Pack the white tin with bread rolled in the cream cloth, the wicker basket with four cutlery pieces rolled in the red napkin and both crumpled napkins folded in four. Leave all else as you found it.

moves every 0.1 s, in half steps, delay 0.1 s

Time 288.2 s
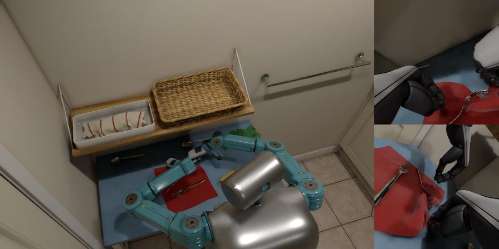C552 R495845448483598497403483484000t515544624i522550626m504549624e594797434 L471833429500600500578500437000t515459624i521447625m505449625e434791367

Lt500498499m500501499
Lt501493498i500505499m500502499
Lt501490497i499507498m500503499
Lt501497499i499503499m500501500
Lt500499500i500502499
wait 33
R500502500
R500504500
hold
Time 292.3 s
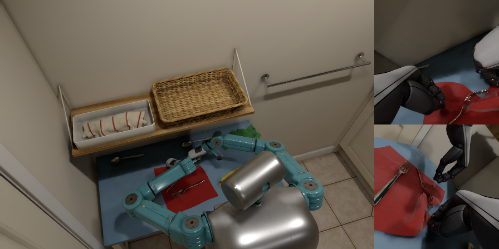C552 R495845448483598497403483484000t515544624i522550626m504549624e594798434 L471833429500600500578500437000t515458624i521448625m505450625e434791367

R502504507
R506504515
R508504519
R509504522
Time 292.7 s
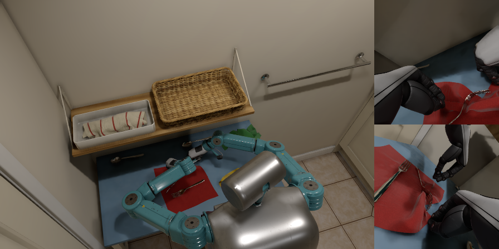C552 R496845450483598497403482484000t515544623i522551626m504549624e594798434 L471833429500600500578500437000t515458624i521448625m505450625e433791367

R510504523
R510504523
R509504522
R509504522
